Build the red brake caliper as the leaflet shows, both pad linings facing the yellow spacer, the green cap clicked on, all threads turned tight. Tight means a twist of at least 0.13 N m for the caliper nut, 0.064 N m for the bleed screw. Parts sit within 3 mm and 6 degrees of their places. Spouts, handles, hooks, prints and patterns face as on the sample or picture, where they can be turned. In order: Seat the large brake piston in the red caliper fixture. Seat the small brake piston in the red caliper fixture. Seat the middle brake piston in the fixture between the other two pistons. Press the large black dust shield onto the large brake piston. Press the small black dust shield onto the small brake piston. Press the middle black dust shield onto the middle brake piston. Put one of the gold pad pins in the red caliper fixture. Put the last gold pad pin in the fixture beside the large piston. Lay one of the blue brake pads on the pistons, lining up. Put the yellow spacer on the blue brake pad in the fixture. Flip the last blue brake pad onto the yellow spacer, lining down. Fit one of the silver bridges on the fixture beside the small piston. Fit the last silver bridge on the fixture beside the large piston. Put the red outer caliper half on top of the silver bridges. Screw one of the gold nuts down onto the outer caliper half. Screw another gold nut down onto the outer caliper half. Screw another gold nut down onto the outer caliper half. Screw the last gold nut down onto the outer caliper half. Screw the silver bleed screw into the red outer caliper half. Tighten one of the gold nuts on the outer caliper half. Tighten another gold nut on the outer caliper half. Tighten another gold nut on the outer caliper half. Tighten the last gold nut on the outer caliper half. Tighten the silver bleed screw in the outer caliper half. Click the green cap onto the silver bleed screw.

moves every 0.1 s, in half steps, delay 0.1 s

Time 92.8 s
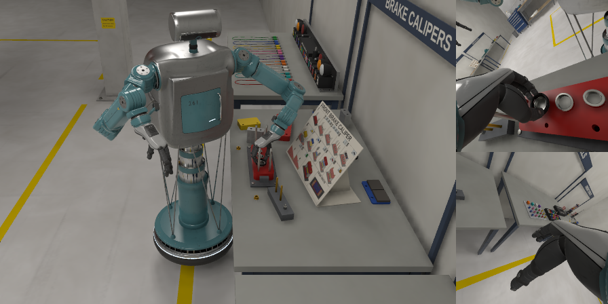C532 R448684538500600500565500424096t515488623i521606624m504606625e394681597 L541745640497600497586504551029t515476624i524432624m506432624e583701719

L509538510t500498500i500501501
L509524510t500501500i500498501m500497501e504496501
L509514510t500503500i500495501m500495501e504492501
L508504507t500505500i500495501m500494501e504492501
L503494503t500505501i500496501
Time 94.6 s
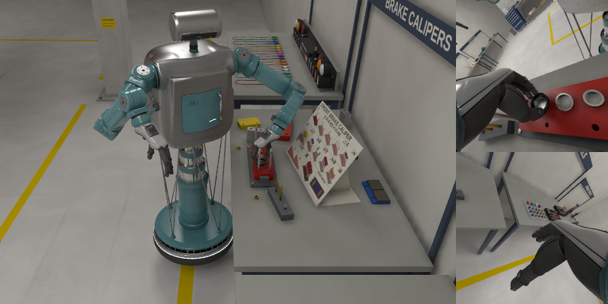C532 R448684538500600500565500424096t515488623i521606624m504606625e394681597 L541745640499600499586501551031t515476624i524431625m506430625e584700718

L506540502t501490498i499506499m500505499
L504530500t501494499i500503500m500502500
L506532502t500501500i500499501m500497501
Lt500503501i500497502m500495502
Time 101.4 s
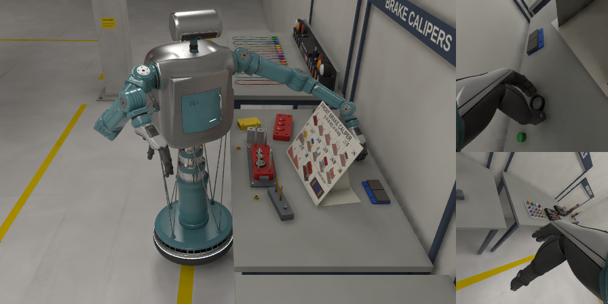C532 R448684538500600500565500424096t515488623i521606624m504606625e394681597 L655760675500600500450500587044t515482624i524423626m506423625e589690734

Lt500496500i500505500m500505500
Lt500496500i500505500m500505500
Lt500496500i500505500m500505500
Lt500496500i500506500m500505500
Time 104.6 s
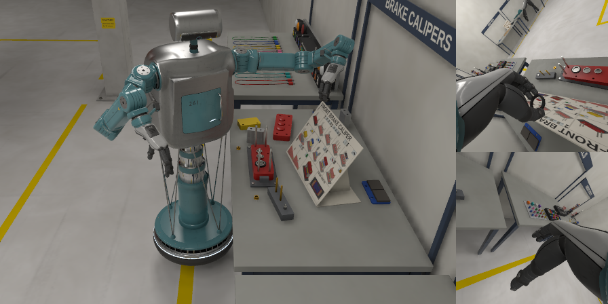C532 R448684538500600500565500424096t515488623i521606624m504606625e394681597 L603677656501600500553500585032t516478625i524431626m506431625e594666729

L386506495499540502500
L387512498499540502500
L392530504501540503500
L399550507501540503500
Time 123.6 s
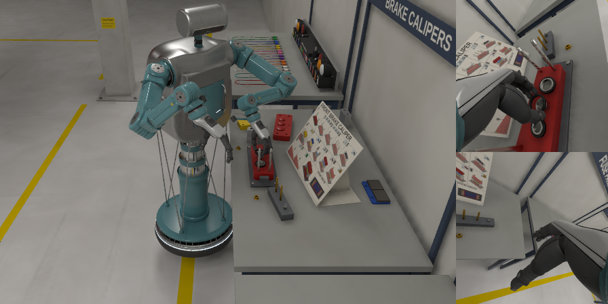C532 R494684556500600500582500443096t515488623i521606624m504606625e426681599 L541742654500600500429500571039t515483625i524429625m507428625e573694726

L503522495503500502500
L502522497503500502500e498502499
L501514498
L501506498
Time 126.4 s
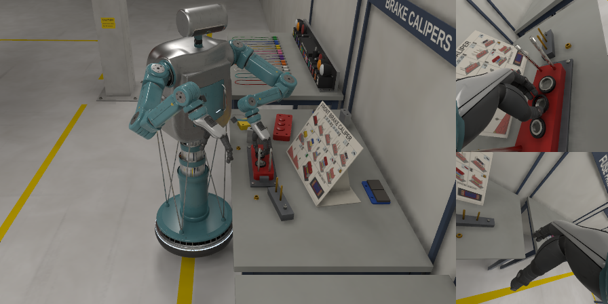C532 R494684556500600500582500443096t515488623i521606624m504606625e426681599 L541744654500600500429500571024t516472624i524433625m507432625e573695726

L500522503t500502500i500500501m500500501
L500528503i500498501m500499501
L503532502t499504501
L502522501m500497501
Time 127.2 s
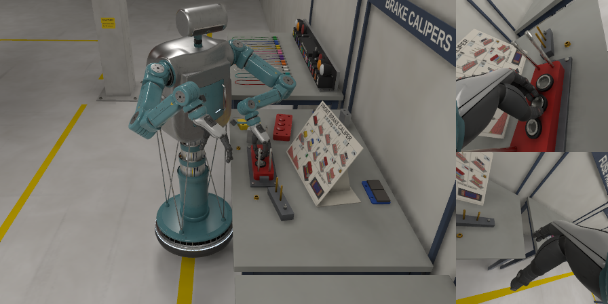C532 R493684556500600500582500443096t515488623i521606624m504606625e426681599 L541747654500600498429501570022t515474624i523436625m506436624e573697727

Rm500499500 L499520504
Ri498500500m500485500 Li501493501m500492504
Ri496500500m500453485 Lt500502500m500492504
Ri495500500m501444465 Lm500491504
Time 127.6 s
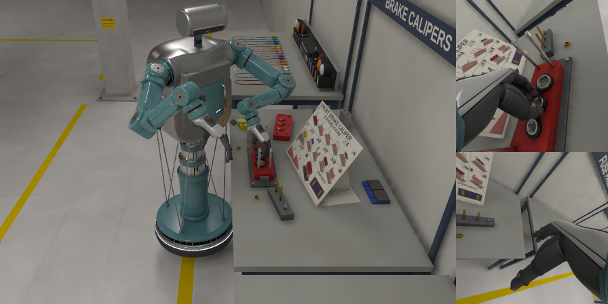C532 R493684556500600500582500443094t515488623i519606624m504588624e426681599 L541747654500600498429501570024t515474625i524433625m506435624e573697727

Ri496500500m502456453 Li501495501m501491504
Rm502480462 Li500501501m501490505
Lt501501500i500503500m501489505
Li499504500
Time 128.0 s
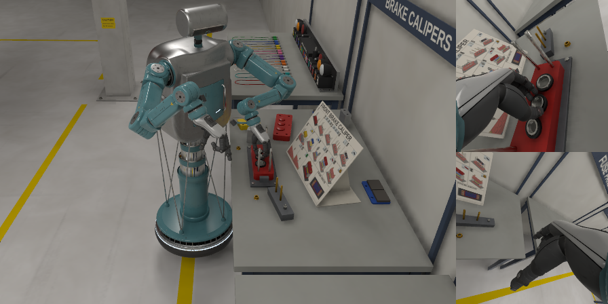C532 R493684556500600500582500443072t515488623i516605624m506544576e426681599 L541747654500600499429501570026t515474625i524430626m506436624e573697727

Lm500488506
R508500503t500505501i500490501 L502508504m500487506
R517502510t500511501i500484501 L502488504i500501499e505486496
R535512520500498500500t500512501i500484501 L516460509t500499500m500487505
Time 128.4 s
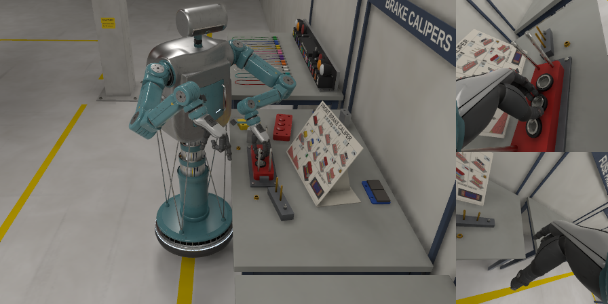C532 R495684557500600500582500443062t515493624i516596625m506543574e427681599 L541746654500600500429500571029t516475624i524433626m506428628e573696727

R553530533500496500500t500513500i500487500 L532430513m500498500
R565546544500492500500t500512500i500487500 L548414522500502500500m500507497
R574556551500490500500t500513500i500487500 L562416527501504498500m500509496
R578562553500488500500t500513500i500488500 L569420530501504498500m500507497e538444557
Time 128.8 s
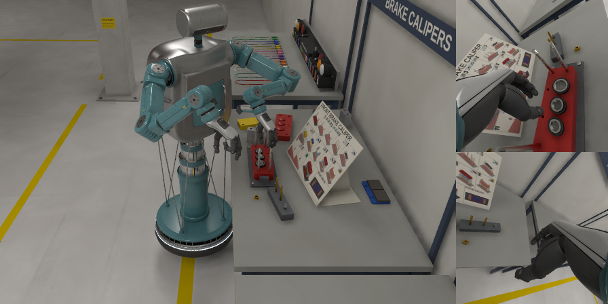C532 R508693566500600500585500447038t515508624i516579625m506543574e433686601 L551730659500600500430500571027t516474624i524433625m506429627e580687733

R578562553500486500500t500512500i500488500 L571424531500504500500e535444562
R578562553500486500500t500510500i500493500 L571424531500506500500
R578562553500486500500t500509500 L573424532502506501500
R578562553500486500500t500509500i500497500 L574424531502506501500
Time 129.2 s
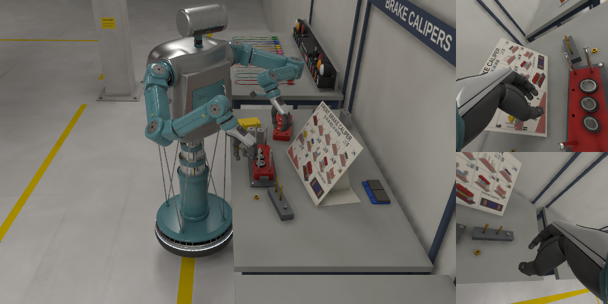C532 R522704575500600500589500455021t515520624i516569625m506543574e440691603 L564716664500600500432500574026t516474624i524433625m506432625e585678743

R578562553501486498500t500501499i500495499m500500499 L574426531500506500500
R579560551501488498500t499500500i500499500m500501500 L573426532
R579562551500488500500t499500500 L573424532500504500500
R576564552498488499500t500507499i500496499m500500499 L576428532500506500500
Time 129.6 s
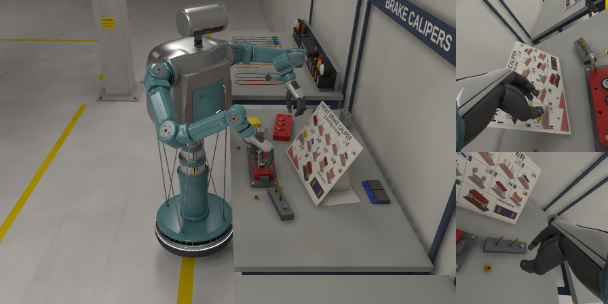C532 R541719588499600500594501465017t515523624i516567625m506544574e453698610 L581698672500600500436500576026t516474624i524433625m506433625e588668758

R571564548498488499500t500501500i499499500m500500501 L580436535500506500500
R558562539t501502500i500499500m500499500 L586446537501506498500e497476545
R537554527t501506499i501495499m500500499 L592458539501506498500e496480544
R518540513t500501500i500499500m499500500 L596472541500504500500
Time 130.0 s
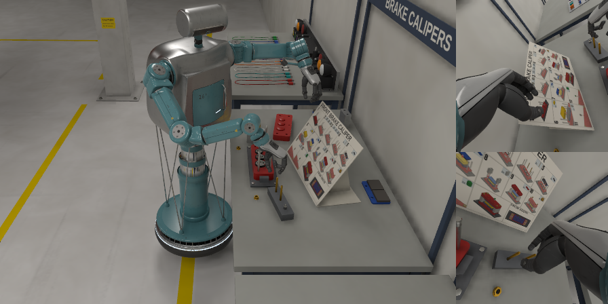C532 R553731596499600500595500470011t515527624i516565625m506543574e461701617 L599686680500600500439500579026t516474624i524433625m506433625e587663768

R505520503t500506499i500494499m500500499 L599486544500504500500
Rt500497501i499504501m500500501 L599496544500504500500
L597500543501504498500
L585500539
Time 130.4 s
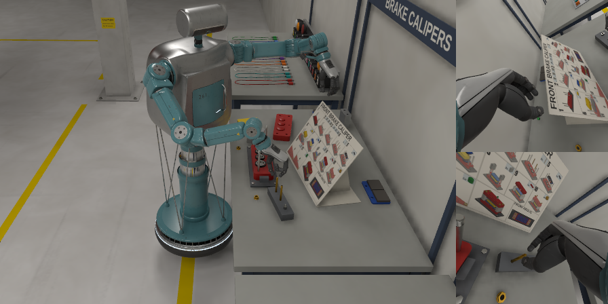C532 R553734597500600500595500470008t515530624i516563625m506543574e462702617 L617684688499600500441500581026t516474624i524433625m506433625e587663772

L567502531
R500500500500498500500 L543502519
L519500508
L504500501500502500500
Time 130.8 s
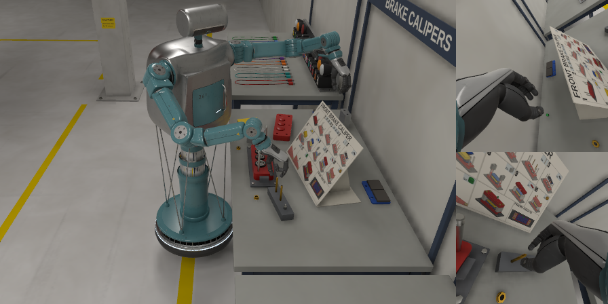C532 R553734597500600500596500471012t515527624i515566625m506543574e462702617 L630684694500600500442500581026t516474624i524433625m506433625e587664773

hold
L498500499
hold
hold
R501512498
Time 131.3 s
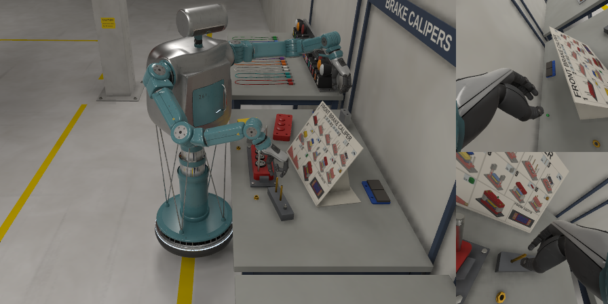C532 R553734597500600500596500471012t515527624i515566625m506543574e462702617 L630684693500600500443500582026t516474624i524433625m506433625e587664773

R501524498
R501532498
R500534500
R500538500
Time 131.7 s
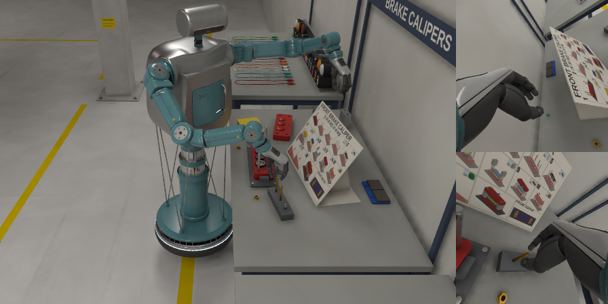C532 R554739596500600500596500471012t515527624i515566625m506543574e461704618 L630684693500600500443500582026t516474624i524433625m506433625e587664773

R500538500
R500536500
R500532500
R500518500
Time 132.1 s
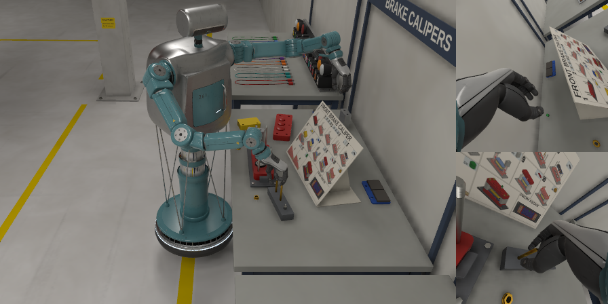C532 R554746596500600500596500470012t515527624i515566625m506543574e461707620 L630684693500600500443500582026t516474624i524433625m506433625e587664773

R500506500
hold
hold
R500502500t500506500i500496500
hold
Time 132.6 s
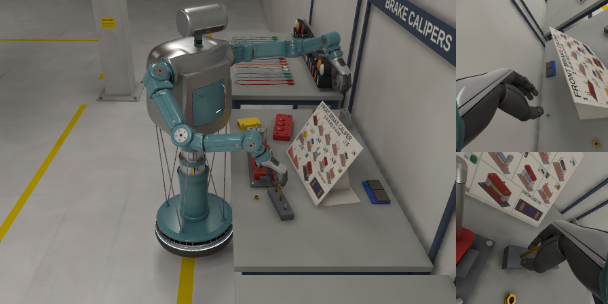C532 R554748596500600500596500471011t516528624i515566625m506543574e461707620 L630684693500600500443500582026t516474624i524433625m506433625e587664773

Ri500495500
Rt499505500i500495500
Ri500495500
Rt500504500i501495500
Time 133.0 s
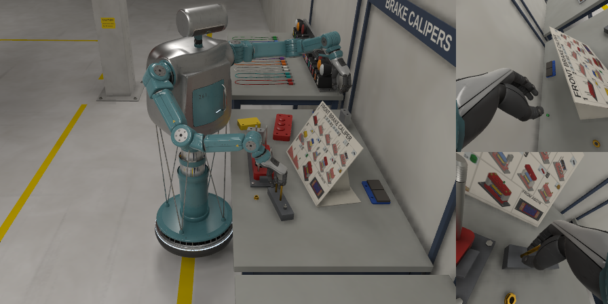C532 R554748596500600500596500471003t515534624i516560625m506543574e461707620 L630684693500600500443500582026t516474624i524433625m506433625e587664773

Rt500505500i501495500
Rt500505500i500495500
Rt500502499i500498499
Rt501505498i501494498m500500498
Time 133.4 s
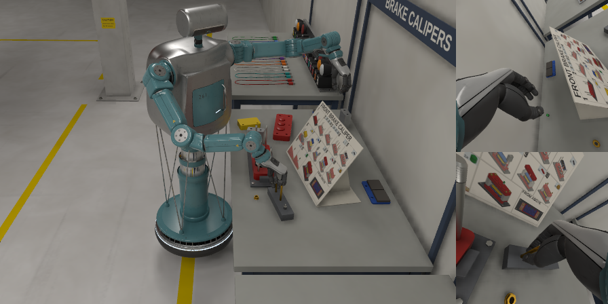C532 R554748596500600500596500471000t515537625i516557626m506543574e461707620 L630684693500600500443500582026t516474624i524433625m506433625e587664773

R500502500t501507497i501492497m500500497
hold
Rt501508497i502492497m500500497
Rt501508498m500500497
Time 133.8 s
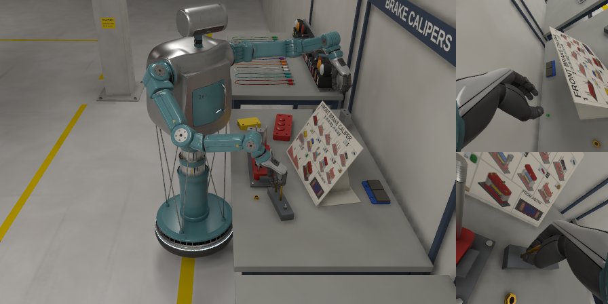C532 R554748596500600500596500471000t515538624i516556625m506544571e461707620 L630684693500600500443500582026t516474624i524433625m506433625e587664773

Rm500500497
Ri501492498m500500497
hold
Rm500500497
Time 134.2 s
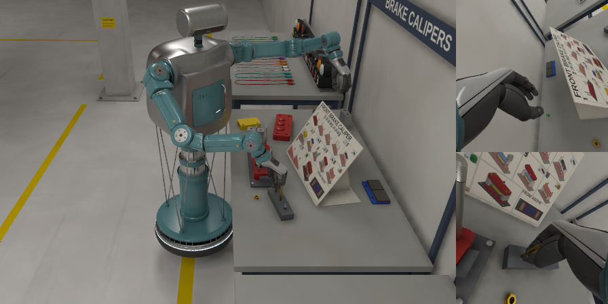C532 R554748596500600500596500471000t515538624i517556626m506544568e461707620 L630684693500600500443500582026t516474624i524433625m506433625e587664773

hold
R500496500i501492497m500500497
R500488500
R500474500
R500462500m500501498
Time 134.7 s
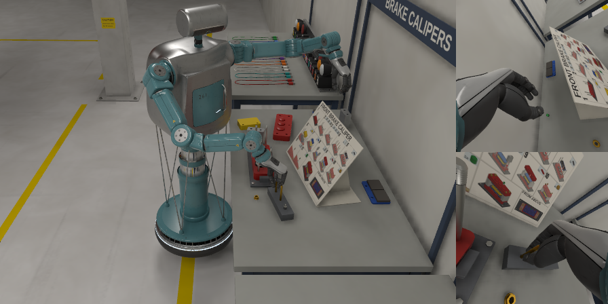C532 R554747596500600500596500471000t515537624i517556626m506544564e461706620 L630684693500600500443500582026t516474624i524433625m506433625e587664773

R502458501
R502462504
R511462515
R523452534500498500500
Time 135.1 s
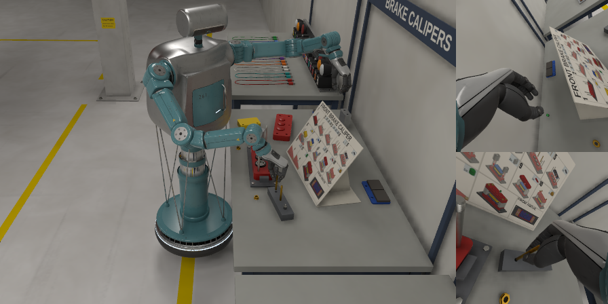C532 R554739597500600500596500471000t515538624i517556626m506545563e462704619 L630684693500600500443500582026t516474624i524433625m506433625e587664773

R536446553502494501500
R544442569502490501500
R545448581500486500500
R540458592500486500500e538484520
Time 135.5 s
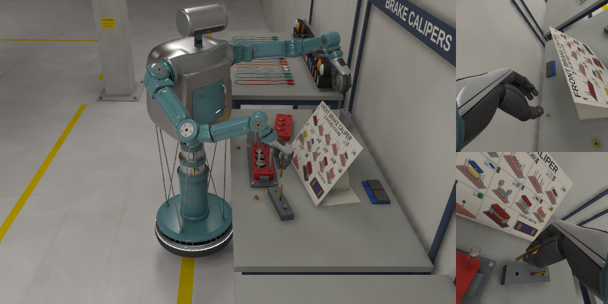C532 R562727609500600500597500475000t515538624i517556626m506545563e471699622 L630684693500600500443500582026t516474624i524433625m506433625e587664773

R527474600501486498500e528494520
R512488607500486500500
R498498609500484500500
R488504609500484500500
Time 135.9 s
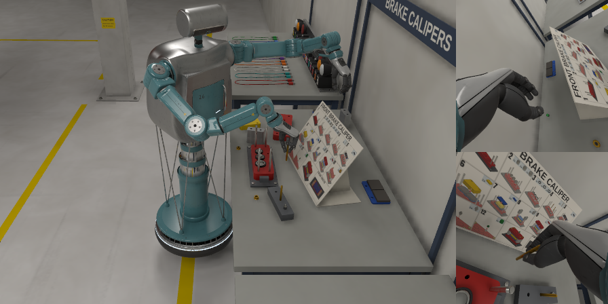C532 R566723630500600500599500486000t515538624i517556626m506545563e475700627 L630684693500600500443500582026t516474624i524433625m506433625e587664773

R473510603500486500500
R457518597502486501500
R447528588502488501500
R444536578502490501500
